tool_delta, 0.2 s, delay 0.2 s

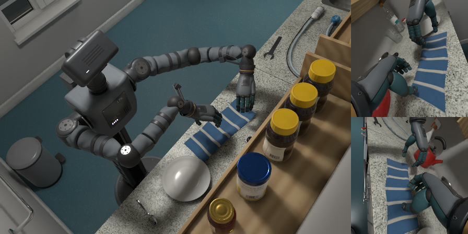R -19 1110 732, 4 100 3, 98 -5 17, 51, tips 15 14 124, 21 80 125, 4 80 125, -13 80 122, -28 82 109. L 130 1113 810, -1 99 -12, 20 12 97, 52, tips 15 -13 125, 21 -80 126, 4 -81 126, -12 -81 121, -28 -83 109. Camera 2136, -11 82 56, 99 14 0

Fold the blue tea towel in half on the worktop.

R527516515499499468499t500501500i500500500m500500500r500500500l500500500 L492468502496504533500t500500500i500500500m500500500r500500500l500500500
